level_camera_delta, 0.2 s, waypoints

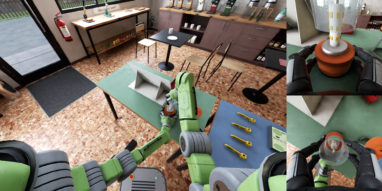R 221 605 453, 1 99 17, 100 0 -2, 54, tips 19 -36 146, 18 34 146, -18 35 146, -18 -37 146. L 220 737 452, 34 21 92, 94 0 -34, 83, tips 18 51 147, 18 -49 147, -18 -49 147, -18 51 147. Base. Camera 768, 0 76 65, 100 0 0

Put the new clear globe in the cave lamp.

R500529500502500500486t500513497i500479495m500480495r500522495 L500500500500500500485t501478498i499541492m499542493r499455493 B500500500
